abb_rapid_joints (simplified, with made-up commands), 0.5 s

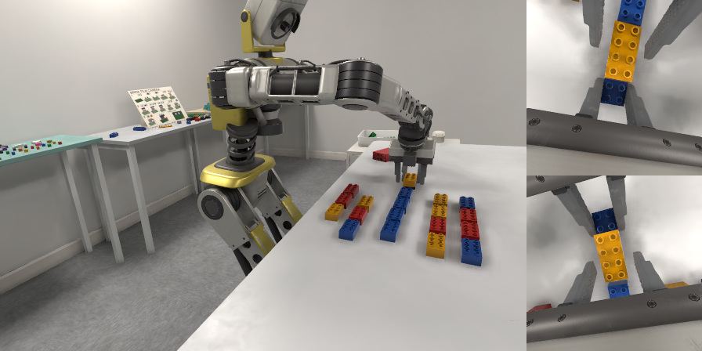R joints 90 5 -110 80 99 -51 -16, 442 98 39, 1 34 -94, 100 -4 0, 54. L joints 70 51 -88 96 99 -60 -56, 444 158 19, -2 -47 -88, -100 6 0, 31. Torso joints 337. Base. Camera 476 -887 373, -45 84 -31, 89 45 -7
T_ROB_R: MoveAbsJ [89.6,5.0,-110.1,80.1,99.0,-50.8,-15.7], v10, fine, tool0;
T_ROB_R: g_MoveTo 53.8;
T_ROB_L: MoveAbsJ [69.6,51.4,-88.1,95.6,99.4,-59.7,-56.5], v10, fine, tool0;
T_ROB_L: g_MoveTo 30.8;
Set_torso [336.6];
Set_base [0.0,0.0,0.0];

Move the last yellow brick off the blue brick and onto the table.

T_ROB_R: MoveAbsJ [89.6,5.1,-110.1,80.1,98.9,-50.7,-15.6], v10, fine, tool0;
T_ROB_R: g_MoveTo 0.0;
T_ROB_L: g_MoveTo 0.2;
